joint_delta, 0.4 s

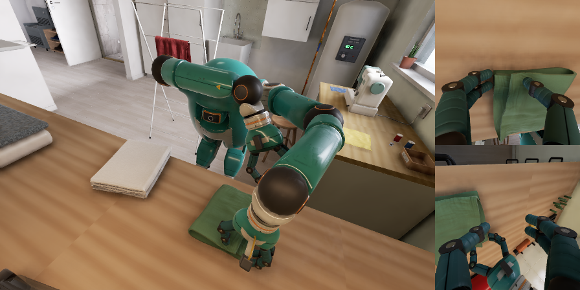R joints 143 7 -80 55 101 -57 -6, 502 338 130, 26 55 -79, -4 82 56, 60, tips 0 -39 145, 12 38 146, -12 38 146. L joints 123 64 -90 55 -66 90 -75, 645 304 27, -4 -14 -99, -4 -99 14, 52, tips 0 35 145, 12 -33 147, -12 -34 147. Torso joints 358. Camera 882 310 483, -75 -28 -60, -40 91 8

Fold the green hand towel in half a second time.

R500500500500500500500501t500500500i500500500m500500500 L495499508496512499497448t500470491i500523494m500524494
